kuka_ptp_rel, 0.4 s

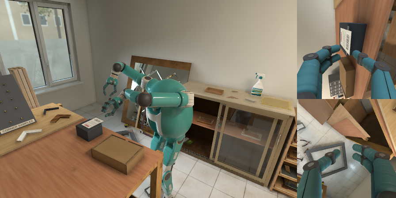R joints 95 96 -57 131 99 -92 79, 376 -303 128, 37 -8 -93, 87 -32 37, 26, tips 0 -22 146, 12 21 147, -12 21 146. L joints 108 19 -83 102 37 -116 114, 509 -34 105, 89 30 -34, -32 -11 -94, 26, tips 0 22 146, 12 -21 147, -12 -21 147. Torso joints 483. Base. Camera 884 979 637, -54 -75 -38, -82 58 2

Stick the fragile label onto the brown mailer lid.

R: PTP_REL {A1 -0.28, A2 -0.24, A3 -0.26, A4 -0.14, A5 -0.18, A6 0.43, A7 11.32}
L: PTP_REL {A1 1.46, A2 -0.36, A3 -1.28, A4 -1.15, A5 1.70, A6 1.47, A7 0.91}
L: GRIP(26.3)
